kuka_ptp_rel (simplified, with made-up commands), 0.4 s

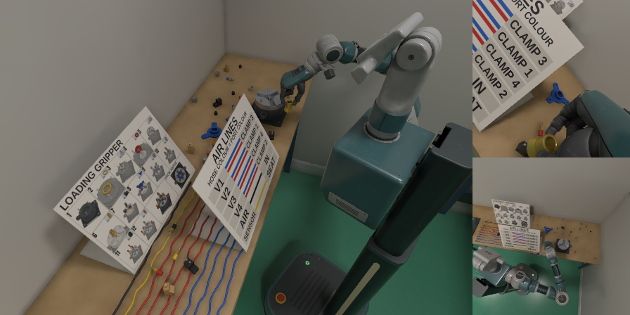R joints 55 79 -39 132 92 -70 6, 407 -194 204, 1 0 -100, 71 70 0, 9, tips 15 30 124, 15 63 125, 6 45 62, -10 43 55, -22 42 50. Torso joints 658. Base. Camera -50 608 884, 45 -51 -73, -75 -66 0

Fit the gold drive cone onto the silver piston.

PTP_REL {A1 0.03, A2 -0.06, A3 0.00, A4 0.02, A5 -0.05, A6 -0.06, A7 0.07}
GRIP(0.0)
SET_base({forward 14.2, left -36.3, turn_left -1.82})
